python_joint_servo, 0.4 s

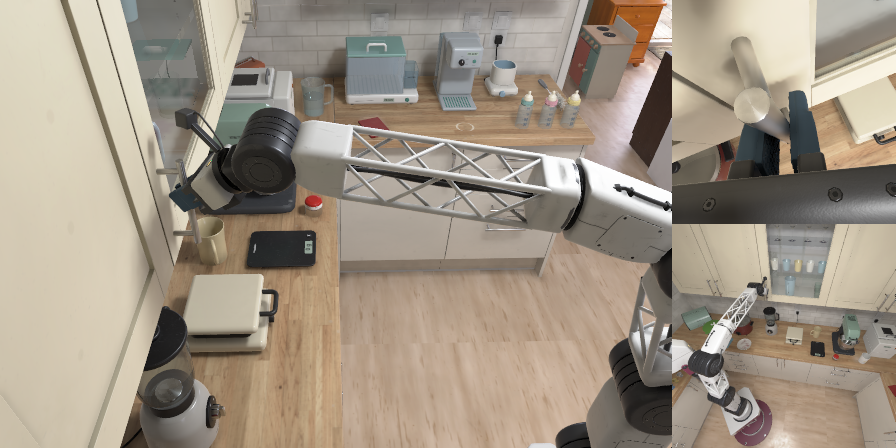R joints -36 -1 4 81 -7 41 8, 703 475 685, 71 41 -58, 51 -86 0, 12. Camera 54 793 1206, 53 -54 -65, -72 -69 -1
arm.servo_j([-0.625, -0.015, 0.071, 1.419, -0.117, 0.714, 0.142])
arm.gripper.move(0.012)

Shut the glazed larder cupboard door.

arm.servo_j([-0.625, -0.015, 0.071, 1.419, -0.116, 0.714, 0.141])
arm.gripper.move(0.040)
